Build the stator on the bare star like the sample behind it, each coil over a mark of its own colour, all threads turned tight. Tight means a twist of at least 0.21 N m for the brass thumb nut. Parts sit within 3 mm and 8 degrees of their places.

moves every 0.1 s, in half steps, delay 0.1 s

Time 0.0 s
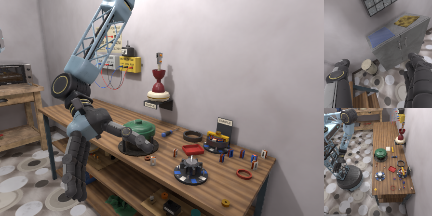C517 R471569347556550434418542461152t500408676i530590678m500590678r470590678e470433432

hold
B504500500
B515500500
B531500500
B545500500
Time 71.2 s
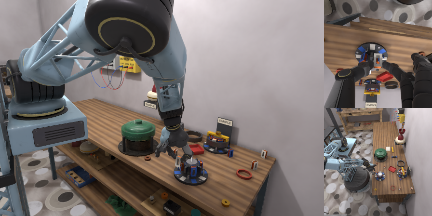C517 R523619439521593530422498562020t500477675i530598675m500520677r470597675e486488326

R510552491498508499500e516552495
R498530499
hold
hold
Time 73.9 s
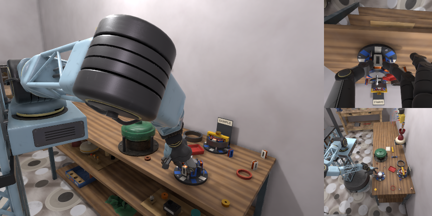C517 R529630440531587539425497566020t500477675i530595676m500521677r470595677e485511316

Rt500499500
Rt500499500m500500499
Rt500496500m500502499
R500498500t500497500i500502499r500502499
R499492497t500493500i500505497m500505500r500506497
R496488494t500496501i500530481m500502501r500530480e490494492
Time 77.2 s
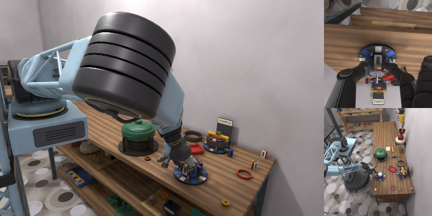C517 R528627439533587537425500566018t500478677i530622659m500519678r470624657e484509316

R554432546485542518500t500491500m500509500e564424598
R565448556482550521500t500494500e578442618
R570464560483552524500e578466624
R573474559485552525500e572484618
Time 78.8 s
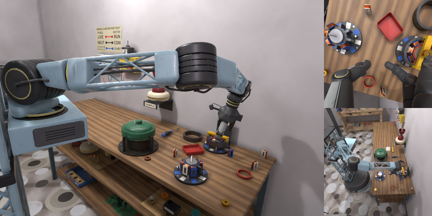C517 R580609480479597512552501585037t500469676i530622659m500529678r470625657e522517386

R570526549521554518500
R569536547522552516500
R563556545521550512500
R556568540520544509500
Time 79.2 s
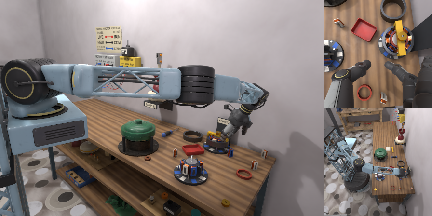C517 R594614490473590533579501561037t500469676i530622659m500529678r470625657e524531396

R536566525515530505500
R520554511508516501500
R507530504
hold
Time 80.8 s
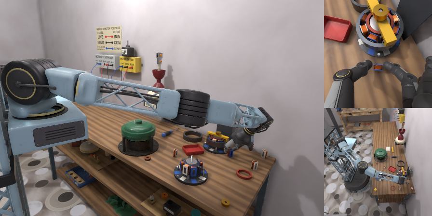C517 R603636495478585548591500540029t500473676i530624657m500525678r470625657e523549402

R500500500t500505500m500495500
Rt500508497i500498502m500489496r500498502
Rt500516493i500493506m500475489r500494505
R498498499t500521491i500493506m500468485r500493506
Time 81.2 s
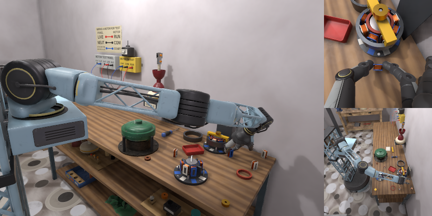C517 R603636495479585548591500540021t500477676i530624658m500521678r470624658e523549402

R491488497t500518493i500492506m500471487r500492506
R480476491502504501500t500518493i500492506r500492506
R460472482504506501500i500492506r500492506e496478414
R441474474504510501500t500517494i500492505m500472488r500492505e490476389
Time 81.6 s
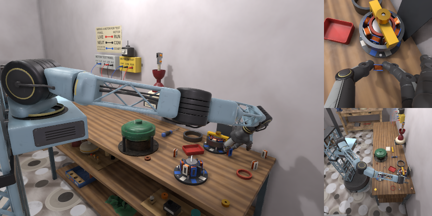C517 R600633494479585549592500539020t500478675i530614666m500521677r470614665e523546398

R428474471504510501500i500492505m500473488r500492505
R420470468506512502500i500492505r500492505
R414474466508512503500t500516494i500492505r500492505e471468382
R409478462508514503500i500493504m500474489r500492504e466468385
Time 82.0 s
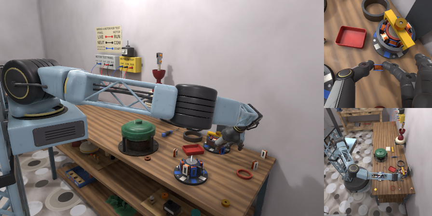C517 R586628488483583553595499531020t500478675i530604672m500521677r470604672e520540375

R404482461506514502500e463470392
R401488462506514502500m500475489r500495502e462470402
R399494461508514503500e457470405
R402498460508516503500e456472413
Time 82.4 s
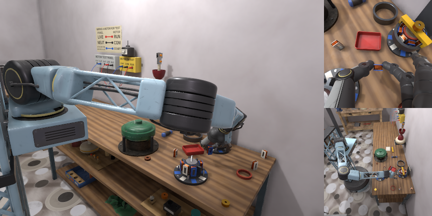C517 R567625481489581558598498522020t500478675i530598675m500521677r470597675e513533353

R402500460508516503500
R401504462508514503500
R407510464506512502500e461464442
R428512471504510501500e471474461
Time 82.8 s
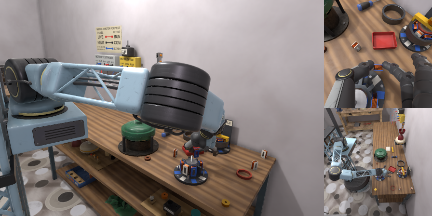C517 R547626473495578563599498510020t500478675i530598675m500521677r470596676e504525337

R451514481503506503500
R477510492501502503500
hold
R499500502500500500500
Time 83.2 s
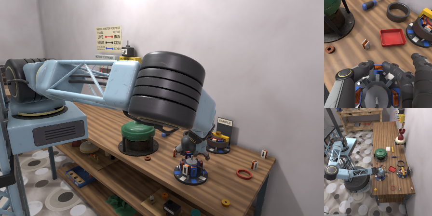C517 R538628469497577564600498506020t500478675i530598675m500521677r470596676e500521331

hold
R500500500
hold
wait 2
R500500494500502500500
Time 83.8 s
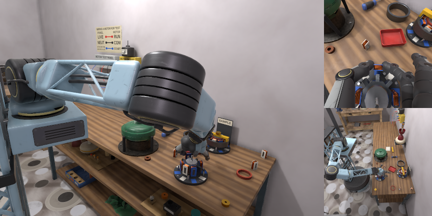C517 R538628469497576564600498506020t500478675i530598675m500521677r470596676e500521331

R501500485500504500500
R500498483
R499498489
R500500494
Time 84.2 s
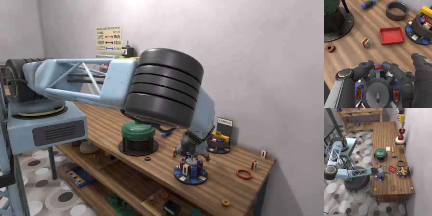C517 R538628467499576564600498504020t500478675i530598675m500521677r470596676e499520330

R502502494
R502506494
R501510498496500499500
R498508499490500499500
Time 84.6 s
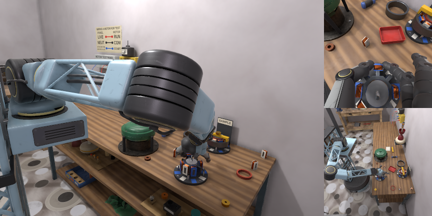C517 R539629466499577564600498504020t500478675i530598675m500521677r470596676e498521329

R497502501484500499500
R500500500479500499500
R500500500479500499500e523432557
hold
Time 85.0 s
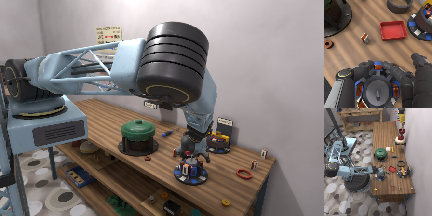C517 R539630466499583555600498504020t500478675i530598675m500521677r470596676e502510337

hold
R501500498498500499500
R500500500
hold
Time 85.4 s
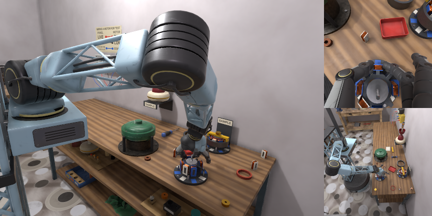C517 R539630466500585552600498504020t500478675i530598675m500521677r470596676e504505341

hold
R500498494
R500498487t500515494i500498500r500499501
R501498485
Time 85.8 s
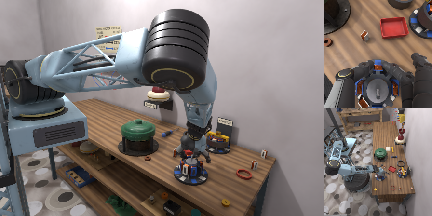C517 R539630465500586552600498504020t500478675i530598675m500521677r470596676e504505342

R501500485i500498501
R501500492i500498501
R501500492
hold
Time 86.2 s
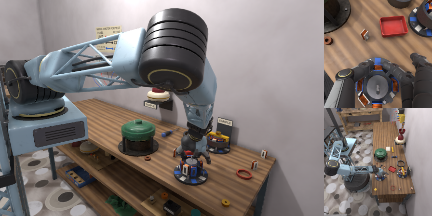C517 R539629463500585552600498504020t500478675i530595676m500521677r470595677e503505340

Rt500511496m500481492
R498502495t500504499m500493498
Rt500499500i500501500m500501500
hold
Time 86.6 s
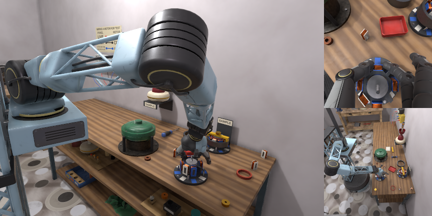C517 R539629463500585552600498504021t500478675i530595676m500522678r470595677e503505340

R499502496t500498500
Rm500500499
Rt500495500m500502500
Rt500491500i500509495m500506500r500510495
Rt500489500i500516491m500508500r500517491
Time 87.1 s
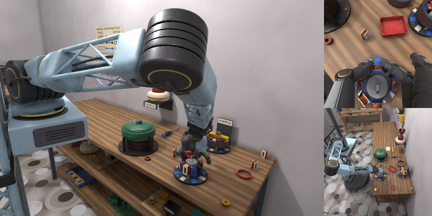C517 R539629463500585552600498504024t500477675i530596676m500524678r470595676e503505340

Rt500488501i500520487m500507500r500517490
Rt500487502i500516489r500514490
Rt500487502i500513490m500500501r500511491
Rt500487502i500509493m500498500r500511491
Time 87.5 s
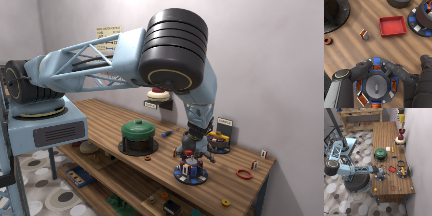C517 R540629463500585552600498504036t500473674i530617663m500532678r470615665e503505340

Rt500487503m500498500
Rt500488503
Rt500500501m500495499
R499498496t500512497i500495504m500487496r500495504
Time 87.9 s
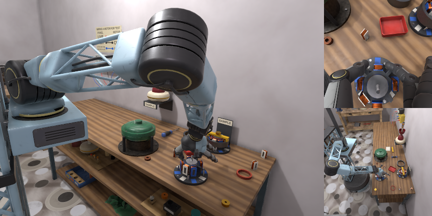C517 R539629463500586552600498504046t500461677i530624657m500530678r470624658e503505340

R505482498500502500500t500521494i500493506m500476492r500493506
R519466500500506500500t500523493i500492506m500475490r500492506
R547466510502514501500t500498501i500504496m500509503r500505496e501482509
R579476523503524499500t500493502m500518505e514486528
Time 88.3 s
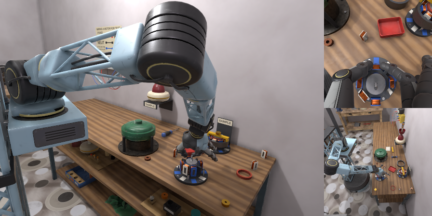C517 R541625463501585552600498501011t500477673i530617663m500511672r470617663e502502340

R600490530503532499500t500491503m500519506e524488546
R602496531503534499500t500496501m500506501
R600498530504534499500
R602498531503534499500
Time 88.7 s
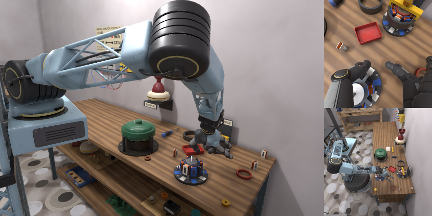C517 R560623469512584552598499480038t500468676i530624657m500530678r470625657e506500347

R602502531503534499500e528476577
R602500531503534497500e528474586
R600500530503536497500e526472591
R602500529501536496500e524470601
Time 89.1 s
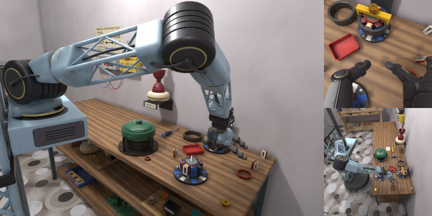C517 R581623475523583551591500458038t500468676i530624657m500530678r470625657e512497361

R602502531501534496500
R602504531501534496500
R602506531501534496500
R603506531501534496500
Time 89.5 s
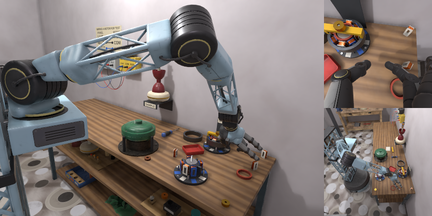C517 R601623481535582545579500438038t500468676i530624657m500530678r470625657e516495379

R602508531501536496500e514504619
R603510531502536494500e512514618
R603510533500534494500
R603512533499534496500
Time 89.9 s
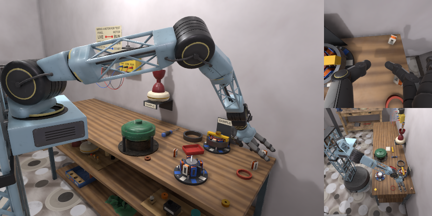C517 R622625487546581537562501422038t500468676i530624657m500530678r470625657e520498399

R603512531499534496500
R597514531500534494500
R579512527500528494500
R556508521499520496500e498554561
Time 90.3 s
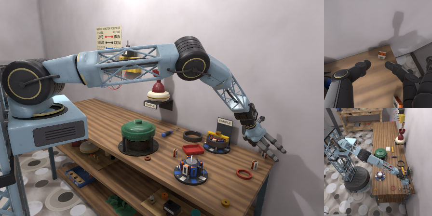C517 R642628492554580526543501410038t500468676i530624657m500530678r470625657e522510418

R531502509e498532529
R511502504499504497500e499512516
R502500501501502498500e498498506
Re498498499
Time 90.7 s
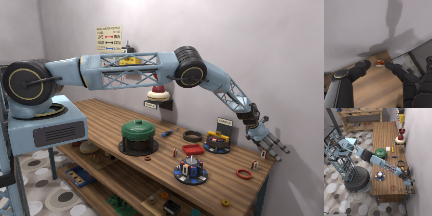C517 R647628494557579523537500407038t500468676i530624657m500530678r470625657e522518426

hold
hold
hold
R504508493500502500500
R508516488500504500500
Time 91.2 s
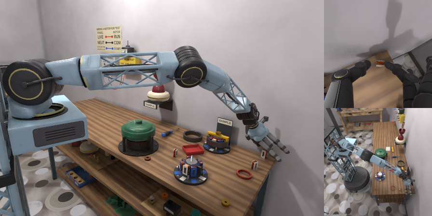C517 R647628494557579523537500407038t500468676i530624657m500530678r470625657e522518426

R508530490
R504536495t500501500m500499500
R501530498t500505500m500495500
R500520500t500508500m500492500
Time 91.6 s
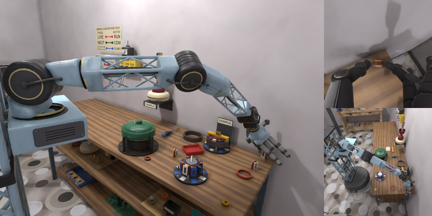C517 R649633493557579522535500406038t500468676i530624657m500529678r470625657e522523426

Rt500504500m500495500
Rt500504500m500495500
Rt500504500m500496500
Rt500507498i500499502m500489496r500499501
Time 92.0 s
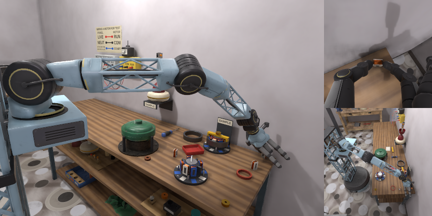C517 R649636492557579522535500406025t500474676i530624657m500523678r470625657e522524427

Rt500517494i500496503m500474489r500495504
R498498499500502500500t500524490i500493506m500464482r500491507
R488486498498504499500t500521491i500492506m500468485
R473472497498506499500i500492506m500469486r500492506
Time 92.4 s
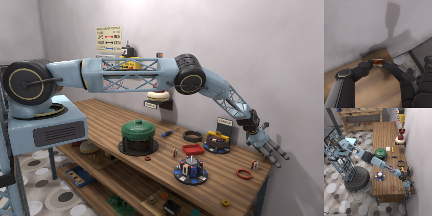C517 R649636492557579522535500406020t500477675i530620660m500520677r470619661e522524427

R453462496499510502500t500519493i500492506m500471487r500492505
R435460492499514504500t500518493i500492505m500472488r500492505e475392536
R420458492498518506500i500492505m500473488r500492505e467386546
R412452491498522512500t500517494i500492505r500492505e462388538
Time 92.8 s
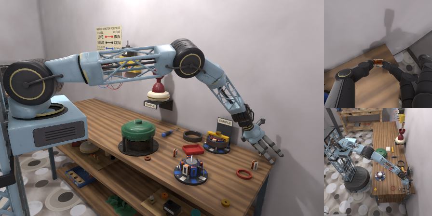C517 R640630492558579518529500404020t500477675i530611667m500520677r470609668e519507432

R405452488499526516500i500492505m500474489r500492505e460396531
R401456487499528516500t500516494i500492504r500491504e459406528
R396466488499528516500i500491504m500475489r500493503e449412544
R396472490499528515500r500495502e440420564
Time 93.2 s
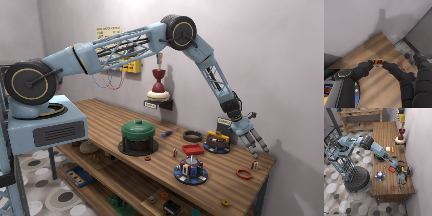C517 R622621489554584509512503401020t500477675i530601673m500520677r470600674e510485440

R395480491498526512500m500475490e434430577
R394488495498524512500e430442582
R393496497498524512500e430456582
R394504502495524513500e432470580
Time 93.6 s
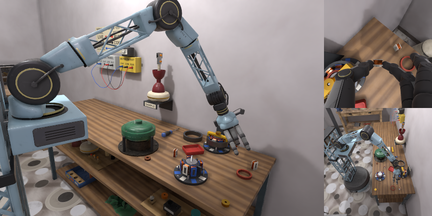C517 R601617487548588501495504400020t500477675i530595676m500520678r470595676e497470455

R393512503495528515500e434482581
R392514505495532515500t500515494m500476490e432490582
R392510501494534513500e427492583
R394504495495532509500t500515495m500477491e422492579
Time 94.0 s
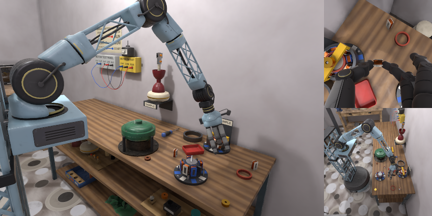C517 R579618487539592491475501403020t500477675i530595676m500520678r470595676e483465471

R394498487497530508500e418488573
R395494479498528506500e413488567
R395490472497526503500e408486564
R397488467496524501500e405488560
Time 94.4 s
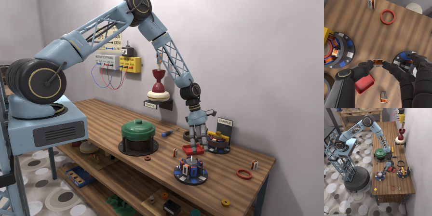C517 R558618485532593482455498411020t500477675i530595676m500520678r470595676e467462485

R401494462497522497500t500514495m500478491e405498562
R407506455496520494500e408512564
R413526447491518490500e415536570
R423540442488516485500t500513495m500479491e416560577
